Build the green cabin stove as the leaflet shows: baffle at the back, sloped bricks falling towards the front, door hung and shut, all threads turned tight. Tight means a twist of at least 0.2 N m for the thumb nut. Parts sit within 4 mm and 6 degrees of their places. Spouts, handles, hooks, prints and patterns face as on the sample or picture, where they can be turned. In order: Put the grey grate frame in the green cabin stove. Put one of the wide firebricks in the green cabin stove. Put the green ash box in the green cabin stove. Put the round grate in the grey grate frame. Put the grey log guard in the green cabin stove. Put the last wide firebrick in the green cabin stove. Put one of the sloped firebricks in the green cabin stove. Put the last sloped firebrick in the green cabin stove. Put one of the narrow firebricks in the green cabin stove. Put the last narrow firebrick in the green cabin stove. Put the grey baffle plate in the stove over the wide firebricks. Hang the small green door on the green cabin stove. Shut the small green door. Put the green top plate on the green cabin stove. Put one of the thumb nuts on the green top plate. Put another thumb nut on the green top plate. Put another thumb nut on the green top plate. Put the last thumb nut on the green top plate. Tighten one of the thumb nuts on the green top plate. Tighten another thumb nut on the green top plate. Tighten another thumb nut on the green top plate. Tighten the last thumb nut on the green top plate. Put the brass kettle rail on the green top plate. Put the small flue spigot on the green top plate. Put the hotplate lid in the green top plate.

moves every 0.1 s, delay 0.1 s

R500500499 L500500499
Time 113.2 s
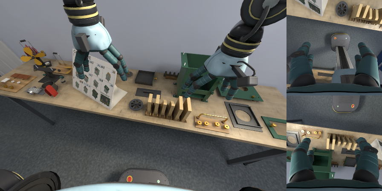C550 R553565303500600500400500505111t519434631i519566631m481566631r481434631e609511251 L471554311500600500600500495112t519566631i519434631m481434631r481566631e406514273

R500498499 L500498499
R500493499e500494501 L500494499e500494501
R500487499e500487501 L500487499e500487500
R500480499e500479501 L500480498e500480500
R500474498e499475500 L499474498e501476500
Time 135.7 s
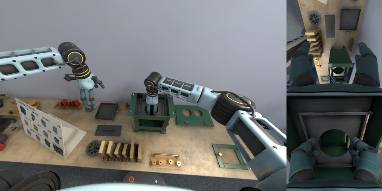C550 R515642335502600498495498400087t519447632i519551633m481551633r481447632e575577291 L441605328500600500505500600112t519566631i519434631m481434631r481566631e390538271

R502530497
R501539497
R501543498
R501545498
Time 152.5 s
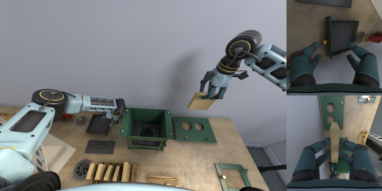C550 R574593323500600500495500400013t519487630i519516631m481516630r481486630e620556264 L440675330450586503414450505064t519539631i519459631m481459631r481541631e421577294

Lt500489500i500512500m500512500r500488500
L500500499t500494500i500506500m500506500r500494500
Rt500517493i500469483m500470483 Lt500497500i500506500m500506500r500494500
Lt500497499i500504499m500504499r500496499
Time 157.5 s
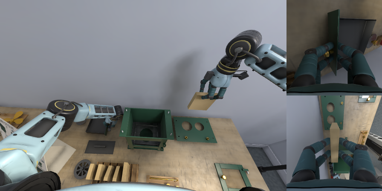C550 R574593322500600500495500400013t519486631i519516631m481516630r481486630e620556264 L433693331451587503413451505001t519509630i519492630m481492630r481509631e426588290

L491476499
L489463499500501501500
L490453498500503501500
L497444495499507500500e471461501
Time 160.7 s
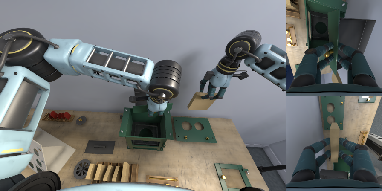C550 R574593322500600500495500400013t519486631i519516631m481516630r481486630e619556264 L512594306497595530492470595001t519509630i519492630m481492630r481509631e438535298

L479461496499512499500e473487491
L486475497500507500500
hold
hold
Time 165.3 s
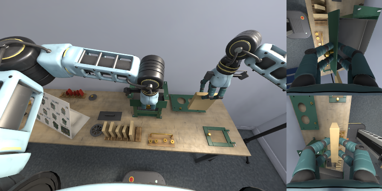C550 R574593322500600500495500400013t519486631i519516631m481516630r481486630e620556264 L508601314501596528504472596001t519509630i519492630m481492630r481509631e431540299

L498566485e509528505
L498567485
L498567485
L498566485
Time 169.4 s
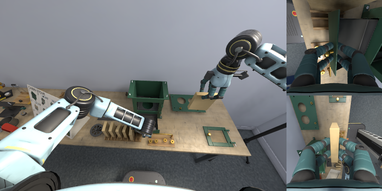C550 R574593322500600500495500400013t519486631i519516631m481516630r481486630e620556264 L508675311503596528503472596001t519509630i519492630m481492630r481509631e443578298

L500507509508500499500
L500509510510500499500
L500510511512500499500r500459462
L500510517511500500500
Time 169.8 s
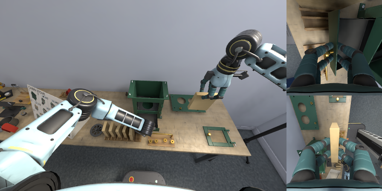C550 R574593322500600500495500400013t519486631i519516631m481516630r481486630e620556264 L508678316504593536503464593001t519509630i519492630m481492630r481509631e445580297

L500508523510500500500e511506497
L501505530508500500500e510505497
L500503534e510502498
L501500536504500499500e509501499
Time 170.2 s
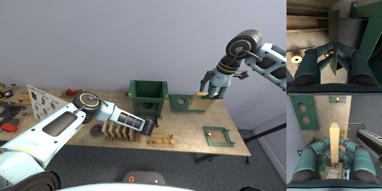C550 R574593322500600500495500400013t519486631i519516631m481516630r481486630e620556264 L509682325503589545503455589001t519509630i519492630m481492630r481509631e448583296

L500499536
L500499530503500499500
L500500521503500500500
L499500511503500500500
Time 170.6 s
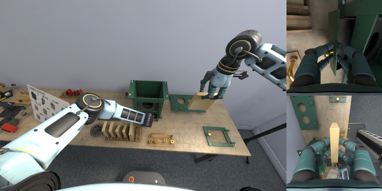C550 R574593322500600500495500400013t519486631i519516631m481516630r481486630e620556264 L509683337504589546502454589001t519509630i519492630m481492630r481509631e451584295

L499499504
hold
hold
hold
L499499499501500500500t500485492i500520489m500519490r500475484
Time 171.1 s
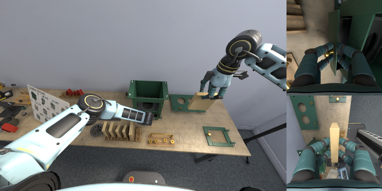C550 R574593322500600500495500400013t519486631i519516631m481516630r481486630e620556264 L509683339504588547502453588001t519509630i519492630m481492630r481509631e452584295

Lt500499500i500501500m500501500r500499500
Lt500502500i500498500m500498500r500502500
Lt500504500i500496500m500496500r500504500
Lt500506499i500494500m500494500r500506499
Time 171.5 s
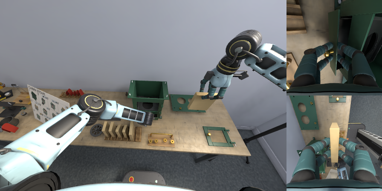C550 R574593322500600500495500400013t519486631i519516631m481516630r481486630e620556264 L509683339503588547502453588005t519511631i519490631m481490631r481511632e452585295

Lt500507500i500493500m500493500r500507499
L499500499t500504501r500505500
Lr500502500
L499495497502500500500
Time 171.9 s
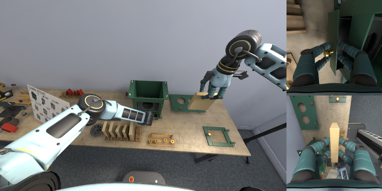C550 R574593322500600500495500400013t519486631i519516631m481516630r481486630e620556264 L509683339503588548502452588018t519518631i519484631m481484631r481517631e452585295

L499486495507500501500
L498484487512500501500
L497491476517500500500
L497505474519500499500
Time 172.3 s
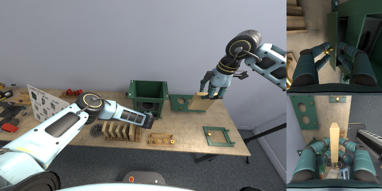C550 R574593322500600500495500400013t519486631i519516631m481516630r481486630e620556264 L509680337503583555503445583019t519518631i519482631m481482631r481518631e451583295

L499520483519499499500e515524485
L500523498515499499500e521523484
L501516513509500499500
R499499499 L501506519
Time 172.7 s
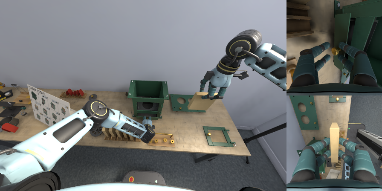C550 R574593323500600500495500400013t519486631i519516631m481516630r481486630e620556264 L509685333503570571502429570019t519517631i519482631m481482631r481518631e454590292

L500501519502500500500
L499500516r500501501
L499499513t500502500
L499499510r500502501
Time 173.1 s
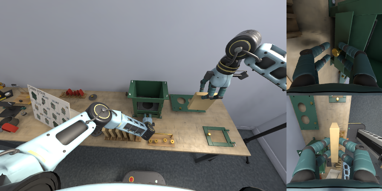C550 R574593323500600500495500400013t519486631i519516631m481516630r481486630e620556264 L509686340503569573502427569018t519516631i519482631m481482631r481516631e457591290

hold
L499494499499500500500r500503501
L498484491496500500500
L498471481493500500500t500502501r500504501
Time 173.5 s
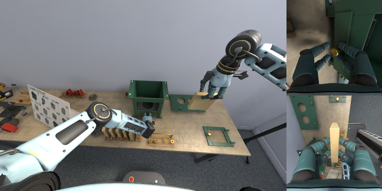C550 R574593323500600500495500400013t519486631i519516631m481516630r481486630e620556264 L509686341503569573502427569018t519517631i519482631m481482631r481516631e457591291

L497459471490500500500r500501500e480464521
L495449467488500500500t500499500e476458521
L489442468487499501500t500499500r500499500e472453519
L480440475487498501500e466453515
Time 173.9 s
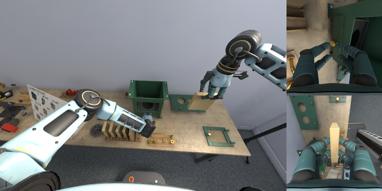C550 R574593322500600500495500400013t519486631i519516631m481516630r481486630e620556264 L509674333503576565502435576020t519518631i519482631m481482631r481519631e450580297

L469442484488496501500r500499500e457454510
L456451492488495500500e450456504
L445461496488494500500e443460497
Re500500501 L437473497488494499500e439468489
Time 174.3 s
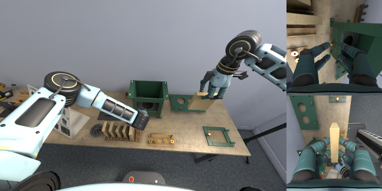C550 R574593322500600500495500400013t519486631i519516631m481516630r481486630e620556264 L497653327500585552499448585019t519518631i519482631m481482631r481518631e436565301

L432484497488494499500e438477483
L431493497488494499500e435488476
L429498497488494499500e436497468
L429499497489494499500e437506460
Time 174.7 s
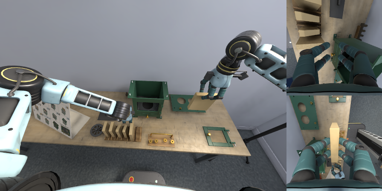C550 R574593322500600500495500400013t519486631i519516631m481516630r481486630e620556264 L478648326499591542493458591019t519518631i519482631m481482631r481518631e415556295

L429500497489495500500e443506457
L429501497489495500500e451508455
L429501497489495500500
L431507497489494499500
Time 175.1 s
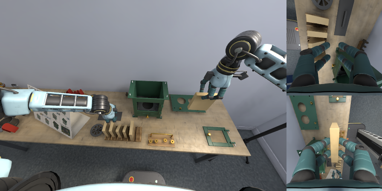C550 R574593322500600500495500400013t519486631i519516631m481516630r481486630e620556264 L451648325498596527486472595019t519518631i519482631m481482631r481518631e394558280

L434516498489494499500
L441529499488494498500
L450542500488494498500
L460552500489494498500
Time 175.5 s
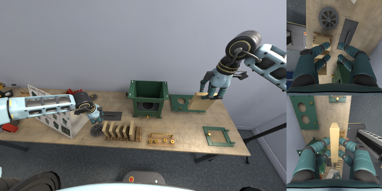C550 R574593323500600500495500400013t519486631i519516631m481516630r481486630e620557264 L429655324499599514479487597019t519518631i519482631m481482631r481518631e386559269

L469558500491494499500
L478556499493496499500
L486549499496497500500
L494535499498499500500
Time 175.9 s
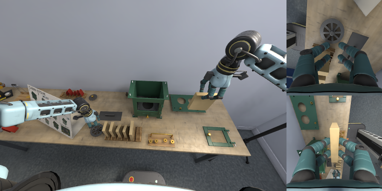C550 R574593323500600500495500400013t519486631i519516630m481516630r481486630e620556264 L418675324501600502473498596019t519518631i519482631m481482631r481518631e389566273

L498519499
hold
hold
hold
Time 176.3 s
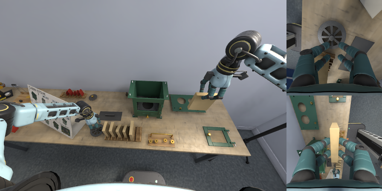C550 R574593322500600500495500400013t519486631i519516630m481516630r481486630e620556264 L417682324501600501472499596019t519518631i519482631m481482631r481518631e393571276

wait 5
L501499498
hold
hold
hold
L500511496500499500500t500506500i500494501m500494501r500506500
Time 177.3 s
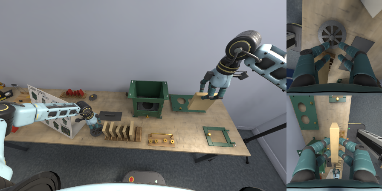C550 R574593322500600500495500400013t519486631i519516630m481516630r481486630e620557264 L417681324500600501472499596019t519518631i519482631m481482631r481518631e393571276

L500522494499498500500t500510500i500490501m500490501r500510500
L500527494
L500525496i500494500m500494500
Rt500515494r500529483 L501522497
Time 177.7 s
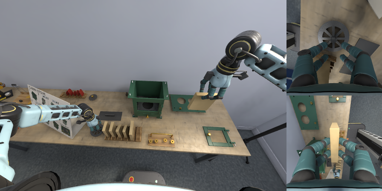C550 R574593323500600500495500400013t519486631i519516630m481516630r481486630e620557264 L417686323501600500471500596032t519524631i519476631m481476631r481524632e395574277

L501519498
L500512499
L500506499
hold
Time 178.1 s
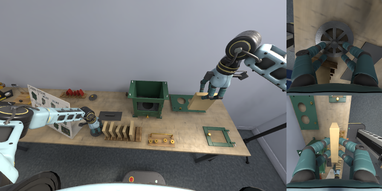C550 R574593322500600500495500400014t519486631i519516630m481516630r481486630e620556264 L417694322501600500470501596039t519528631i519472631m481472631r481527631e398579278

hold
hold
Lt500494500i500505500m500505500r500494500
hold
Lt500494500i500505500m500505500r500494500
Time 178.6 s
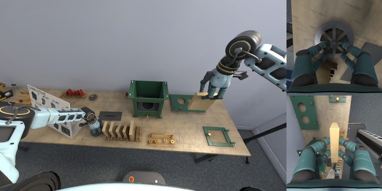C550 R574593322500600500495500400014t519486631i519516630m481516630r481486630e620557264 L417695322501600500470500596035t519525631i519474631m481474631r481525631e398579278

Lt500494500i500506500m500505500r500494500
Lt500494500i500505500m500505500r500494500
Lt500494500i500506500m500505500r500494500
Lt500494500i500506500m500505500r500494500
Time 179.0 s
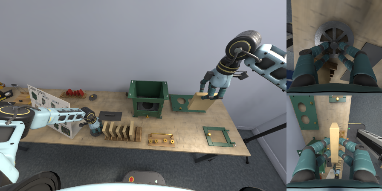C550 R574593322500600500495500400014t519486631i519516630m481516630r481486630e620557264 L417695322500600500470500596021t519517631i519480631m481480631r481518631e398579278

Lt500494500i500505500m500505500r500494500
Lt500499500i500506500m500505500r500494500
Li500501500m500505500r500494500
Lm500505500r500494500
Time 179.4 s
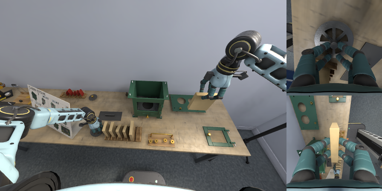C550 R574593322500600500495500400014t519486631i519516630m481516630r481486630e620556264 L417695322500600500470500596015t519515632i519484632m481485631r481512631e398579278

Lt500500499i500500499m500505500r500494500
Lm500505500r500495500
Lm500505500
Lm500505500
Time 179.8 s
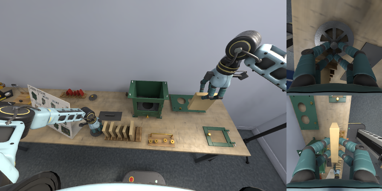C550 R574593322500600500495500400014t519486631i519516630m481516630r481486630e620557264 L417695322500600500470500596016t519516631i519483631m481491631r481506632e398579278

Lt500493498i500510497m500509496r500490496
Lt500482492i500527487m500524485r500474484
Lt500473485i500539475m500536472r500463470
Ri500472485r500528483 L500496499t500472483i500540471m500538468r500461466
L500491499t500477488i500535478m500532476r500467474
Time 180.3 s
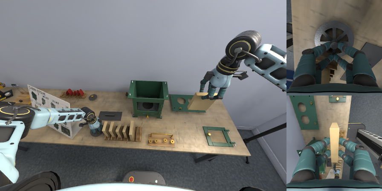C550 R574593322500600500495500400014t519486631i519516630m481516630r481486630e620556264 L417695322501600500470500596011t518513630i519486631m481494631r481504631e398579278

L500484499t500483492i500527485m500525484r500474482
L500477499t500481491i500531482m500528481r500471479
L502468500t500478489i500534478m500532477r500467475
L504456501500501501500t500475487i500538475m500535473r500464471
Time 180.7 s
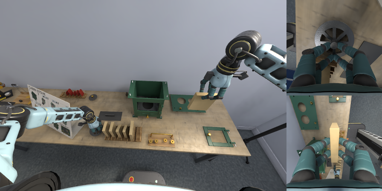C550 R574593322500600500495500400014t519486631i519516630m481515630r481486630e621556264 L417691322501600500470500596011t518513630i519486631m481494630r481504631e396577277

L509446502500503501500t500473484i500540470m500537468r500462466
L513440504500504500500
L518438505500506500500m500537469
L521438506500506500500
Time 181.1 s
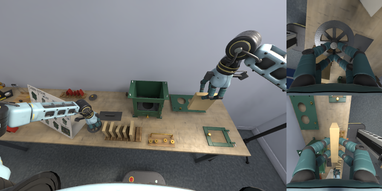C550 R574593322500600500495500400014t519486631i519516630m481515630r481486630e621556264 L419677323500600500472500596010t518513630i519486631m481494630r481503631e390568273

L526440506499507500500
L532443504499507500500e502480506
L540448503499507500500
L548454501500507500500
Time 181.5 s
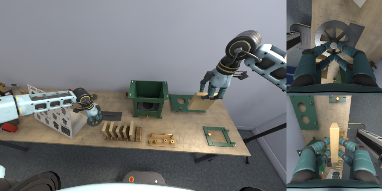C550 R574593322500600500495500400014t519486631i519516630m481515630r481486630e621556264 L428654325500600500480500598010t518513630i519486631m481494630r481503631e388561272

L554460500500507500500
L557465498500507500500
L559469497500507500500
L560471496500507500500
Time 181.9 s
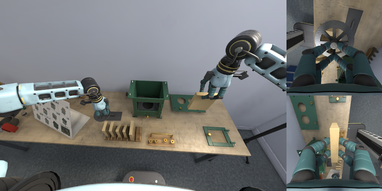C550 R574593322500600500495500400014t519486631i519516630m481515630r481486630e620556264 L445640326500600501488499599010t518513630i519486631m481494630r481503631e392556278

L560471496500506500500e535490530
L560471497500506500500e538489529
L558472497500506500500e540489527
L557473497500506499500e541490524
